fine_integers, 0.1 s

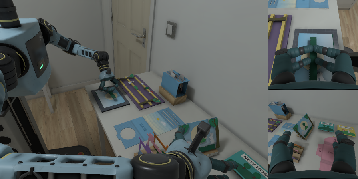R 580 -504 223, 73 45 -51, 52 -85 0, 112, tips 19 -66 131, 19 66 131, -19 66 131, -19 -66 131. L 407 62 30, 18 -62 -76, -96 -27 -1, 0, tips 19 6 109, 19 -7 109, -19 -13 110, -19 13 110. Base. Camera 363 -705 565, 19 81 -56, 98 -21 3
57997,-50436,22309,-24253,-6797,-13801,11170,1857,-6587,13115,1857,6571,13121,-1857,6572,13121,-1857,-6574,13120,40661,6159,2979,20808,-15810,7774,0,1858,605,10861,1857,-701,10863,-1857,-1310,11021,-1857,1261,10961,0,0,0

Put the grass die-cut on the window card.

57994,-50431,22322,-24261,-6788,-13795,11170,1857,-6583,13117,1857,6567,13123,-1857,6567,13123,-1857,-6567,13123,36019,4777,2250,20737,-15796,7715,0,1858,505,10761,1857,-522,10744,-1857,-854,10714,-1857,800,10702,-8,4,1
